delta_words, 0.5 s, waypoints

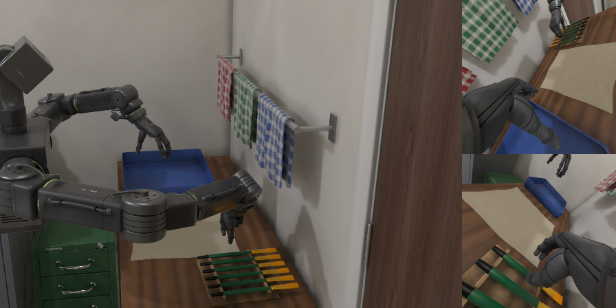R 6 698 1337, 0 100 0, -23 0 97, 33, tips 13 16 105, 20 62 105, 5 62 105, -8 34 55, -18 32 50. L -246 599 1704, 0 100 0, -94 0 33, 81, tips 13 10 103, 18 -89 104, 3 -90 105, -11 -90 102, -24 -88 86. Base. Camera 781, 1 33 94, 100 -2 0

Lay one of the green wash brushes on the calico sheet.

R right 10 down 26 away 4 close 10t500505500i500496499m500496500r500499500l500501499 L right 0
